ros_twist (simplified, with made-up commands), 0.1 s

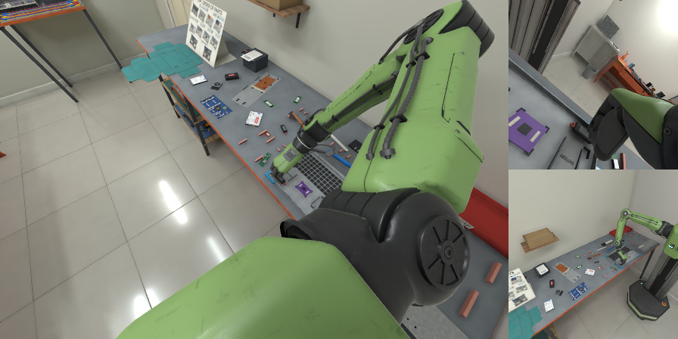R 333 -295 38, 14 7 -99, -10 99 6, 0, tips 22 44 81, 18 47 124, 6 44 75, -10 40 67. Base. Camera 108 -36 626, 44 -27 -86, -53 -85 0

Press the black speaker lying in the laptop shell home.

twist: {linear: {x: 0.000, y: 0.000, z: 0.000}, angular: {x: 0.00, y: 0.00, z: 0.00}}
gripper: {position: 0.000}
thumb: {thumb_x: 0.000, thumb_y: 0.000, thumb_z: 0.000}
index: {index_x: 0.000, index_y: 0.000, index_z: 0.000}
middle: {middle_x: 0.000, middle_y: 0.000, middle_z: 0.000}
ring: {ring_x: 0.000, ring_y: 0.000, ring_z: 0.000}
cmd_vel: {linear: {x: 0.000, y: 0.000}, angular: {z: 0.00}}
